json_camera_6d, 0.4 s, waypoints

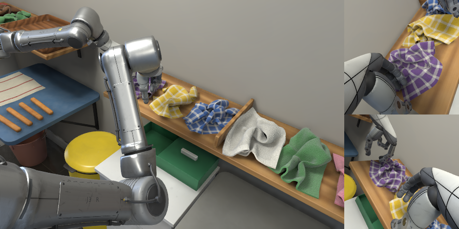R -80 -68 858, -6 74 67, 14 -66 74, 45, tips 14 20 134, 25 81 135, 7 81 135, -11 43 71. L -199 -147 1027, -10 80 59, -93 14 -35, 34, tips 15 -26 134, 26 -76 135, 7 -76 135, -11 -43 72. Base. Camera 1637, 7 -80 -60
{"right": {"position": [-0.080, -0.068, 0.858], "rotation": [-0.989, -0.136, 0.066, 0.140, -0.656, 0.742], "gripper": 0.045, "thumb": [0.014, 0.020, 0.134], "index": [0.025, 0.081, 0.135], "middle": [0.007, 0.081, 0.135], "ring": [-0.011, 0.043, 0.071]}, "left": {"position": [-0.199, -0.147, 1.027], "rotation": [0.357, 0.584, -0.729, -0.928, 0.136, -0.346], "gripper": 0.034, "thumb": [0.015, -0.026, 0.134], "index": [0.026, -0.076, 0.135], "middle": [0.007, -0.076, 0.135], "ring": [-0.011, -0.043, 0.072]}, "base": [0.000, 0.000, 0.000]}

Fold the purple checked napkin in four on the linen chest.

{"right": {"position": [-0.080, -0.067, 0.858], "rotation": [-0.988, -0.136, 0.066, 0.140, -0.656, 0.742], "gripper": 0.044, "thumb": [0.014, 0.021, 0.134], "index": [0.025, 0.081, 0.135], "middle": [0.007, 0.082, 0.135], "ring": [-0.011, 0.044, 0.070]}, "left": {"position": [-0.198, -0.133, 1.040], "rotation": [0.357, 0.584, -0.729, -0.928, 0.136, -0.346], "gripper": 0.034, "thumb": [0.014, -0.026, 0.134], "index": [0.025, -0.076, 0.135], "middle": [0.007, -0.076, 0.135], "ring": [-0.011, -0.043, 0.072]}, "base": [0.000, 0.000, 0.000]}
